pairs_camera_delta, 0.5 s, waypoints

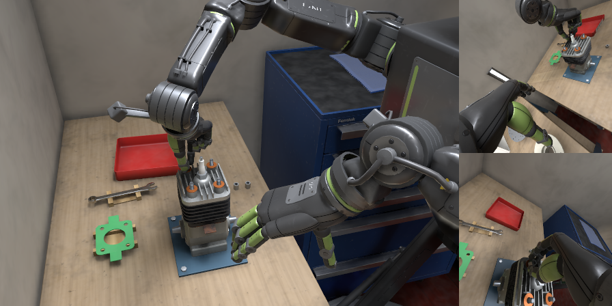R -90 18 848, 1 79 61, 9 -61 79, 9, tips 15 33 125, 24 57 126, 6 56 126, -10 40 66, -22 39 59. L 76 132 559, 1 82 58, 96 16 -23, 96, tips 15 12 123, 21 -106 124, 4 -106 125, -13 -107 122, -28 -104 102. Base. Camera 706, 0 -82 -57

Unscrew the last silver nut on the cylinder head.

R: position x=+0 y=+0 z=+1 rotation rx=-5.2 ry=-46.1 rz=-34.7 grip=-9 thumb thumb_x=+1 thumb_y=+15 thumb_z=-4 index index_x=-2 index_y=-7 index_z=-2 middle middle_x=-1 middle_y=-6 middle_z=-3 ring ring_x=+0 ring_y=+0 ring_z=-4 little little_x=+1 little_y=+0 little_z=-3 | L: position x=+1 y=-1 z=+0 rotation rx=-0.1 ry=+0.0 rz=+0.0 | base forward=+0 left=+0 turn_left=+0.0
